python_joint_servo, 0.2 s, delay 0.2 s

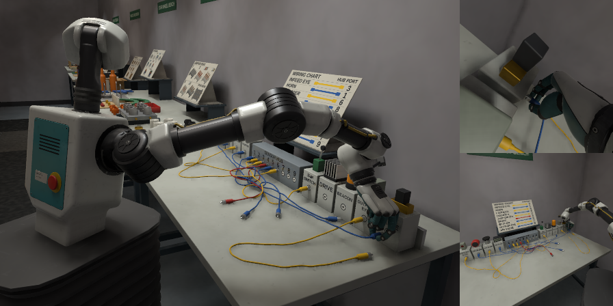R joints -38 127 54 -74 70 -81, 449 -662 51, -2 1 -100, -42 -91 0, 10, tips 15 31 125, 24 57 125, 6 55 125, -10 43 56, -22 42 50. Torso joints 193. Base. Camera -478 -777 522, 81 52 -29, 55 -84 3
arm.servo_j([-0.671, 2.215, 0.941, -1.293, 1.218, -1.420])
arm.gripper.move(0.010)
arm.move_thumb(0.015, 0.031, 0.125)
arm.move_index(0.024, 0.057, 0.125)
arm.move_middle(0.006, 0.055, 0.125)
arm.move_ring(-0.010, 0.043, 0.056)
arm.move_little(-0.022, 0.042, 0.050)
torso.move(0.193)
base.move(0.000, 0.000, 0.000)

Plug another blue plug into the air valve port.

arm.servo_j([-0.760, 2.254, 0.831, -1.198, 1.215, -1.491])
arm.gripper.move(0.000)
arm.move_thumb(0.014, 0.053, 0.117)
arm.move_index(0.022, 0.047, 0.121)
arm.move_middle(0.006, 0.047, 0.122)
arm.move_ring(-0.011, 0.043, 0.056)
base.move(0.000, 0.000, -0.001)
